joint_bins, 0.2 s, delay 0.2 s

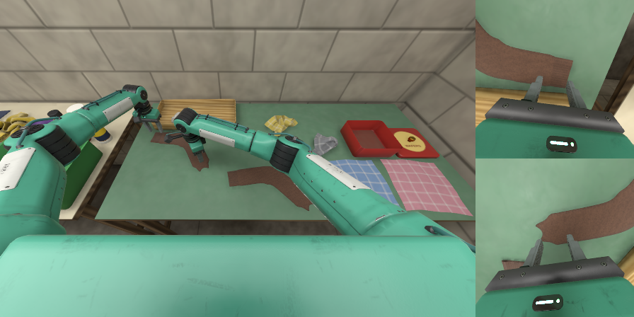R joints 63 -11 -77 63 58 -93 132, 571 185 65, 0 -1 -100, 88 47 0, 50. L joints 73 39 -84 50 83 -79 7, 742 441 61, -1 0 -100, 7 100 0, 50. Torso joints 681. Base. Head 0 54. Camera 130 3 661, 58 0 -82, 0 -100 0

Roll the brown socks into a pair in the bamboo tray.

123 127 126 121 124 134 125 116 123 124 129 121 127 133 125 116 128 128 128 128 128 128
